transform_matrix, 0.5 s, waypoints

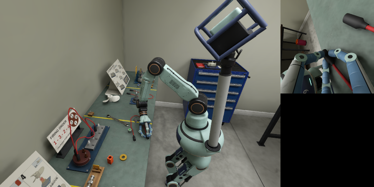R 308 65 14, -24 75 -62, 18 -59 -79, 15, tips 0 -16 145, 15 3 145, -15 4 145. Base. Camera 310 907 857, 6 -86 -50, -100 -8 2
matrix: 0.955 0.182 -0.236 0.308 0.298 -0.589 0.751 0.065 -0.003 -0.787 -0.617 0.014; gripper: 0.015; thumb: 0.000 -0.016 0.145; index: 0.015 0.003 0.145; middle: -0.015 0.004 0.145
base: 0.000 0.000 0.000

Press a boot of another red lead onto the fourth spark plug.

matrix: 0.946 0.224 -0.235 0.305 0.323 -0.579 0.749 0.062 0.032 -0.784 -0.620 0.040; gripper: 0.000; thumb: 0.000 -0.005 0.139; index: -0.005 -0.003 0.133; middle: 0.005 -0.003 0.134
